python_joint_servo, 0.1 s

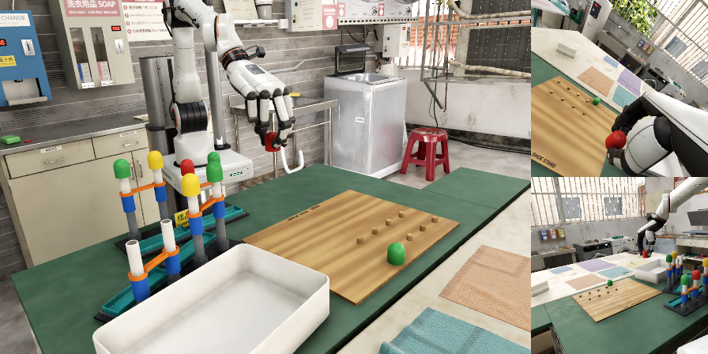R joints 6 0 107 9 41 -39, 642 3 1088, 6 2 -100, 98 18 6, 30, tips 22 40 176, 34 91 178, 9 91 178, -14 61 80, -31 59 72. Torso joints 478. Base. Camera 1417 -451 1317, -82 46 -34, 50 86 -6
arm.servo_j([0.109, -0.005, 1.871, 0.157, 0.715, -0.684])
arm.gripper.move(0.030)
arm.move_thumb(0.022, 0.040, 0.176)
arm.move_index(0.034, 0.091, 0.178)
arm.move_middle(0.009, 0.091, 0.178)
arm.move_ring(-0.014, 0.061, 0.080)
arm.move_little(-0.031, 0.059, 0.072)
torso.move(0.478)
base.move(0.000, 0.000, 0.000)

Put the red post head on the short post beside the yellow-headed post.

arm.servo_j([0.229, 0.062, 1.772, 0.250, 0.823, -0.942])
arm.gripper.move(0.015)
arm.move_thumb(0.022, 0.048, 0.175)
arm.move_index(0.033, 0.087, 0.177)
arm.move_middle(0.009, 0.087, 0.176)
arm.move_ring(-0.014, 0.060, 0.080)
arm.move_little(-0.030, 0.059, 0.073)
